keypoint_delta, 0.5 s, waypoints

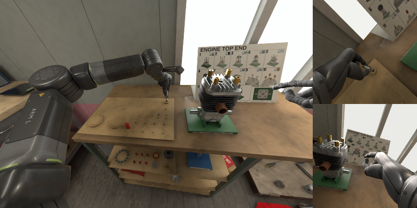R 358 229 231, -32 82 47, 30 -38 87, 0, tips 33 78 94, 29 110 121, 5 40 64, -10 38 59, -22 37 55. L 31 321 481, 0 100 0, -42 0 -91, 0, tips 15 -35 124, 16 -57 125, 7 -44 63, -10 -42 56, -22 -42 51. Base. Head 25 30. Camera 408, -5 64 77, 100 8 0

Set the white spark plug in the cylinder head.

R500500500t500501500i500500500m500500500r500499500l500500500 L547407464504500494498500505t501485494i503515494m500499499r499498499l500500501 B500500500
